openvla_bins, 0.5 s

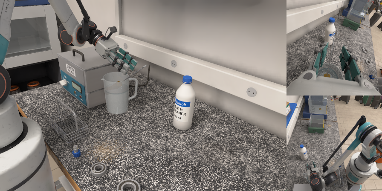R -65 -128 973, 74 65 -17, -52 39 -76, 48. Camera 586, 2 -88 -47

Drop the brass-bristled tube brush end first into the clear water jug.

104 97 128 128 128 128 102
